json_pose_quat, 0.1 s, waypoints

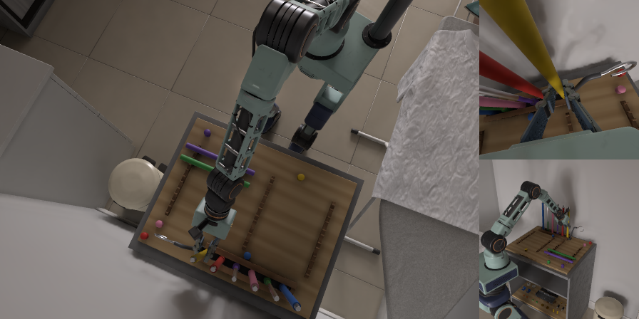R 755 100 141, 64 15 -76, 23 -97 0, 18. Base. Camera 647 159 1100, -17 -14 -97, -60 80 -1
{"arm": {"position": [0.755, 0.100, 0.141], "rotation": [0.041, -0.931, -0.111, -0.346], "gripper": 0.018}, "base": [0.000, 0.000, 0.000]}

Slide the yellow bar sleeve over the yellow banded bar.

{"arm": {"position": [0.755, 0.100, 0.139], "rotation": [0.043, -0.931, -0.110, -0.345], "gripper": 0.028}}
